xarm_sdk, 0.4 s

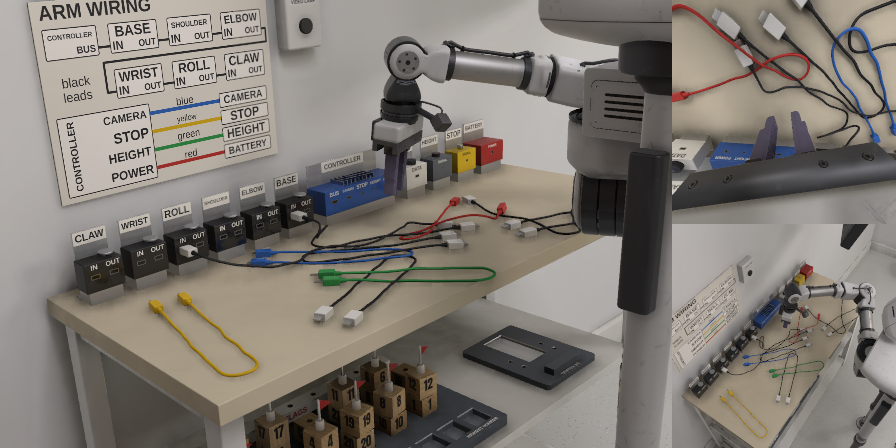R 691 -47 85, 13 4 -99, -35 94 -1, 21. Base. Camera -255 920 460, 72 -63 -31, -67 -74 -6
arm.set_servo_cartesian([691.2, -46.7, 85.4, -179.4, 7.7, -159.7])
arm.set_gripper_position(163)
base.move(0.0, 0.0, 0.0)

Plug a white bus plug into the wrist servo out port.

arm.set_servo_cartesian([664.2, -89.3, 57.6, -179.9, 5.8, -154.7])
base.move(0.2, 0.0, 0.0)
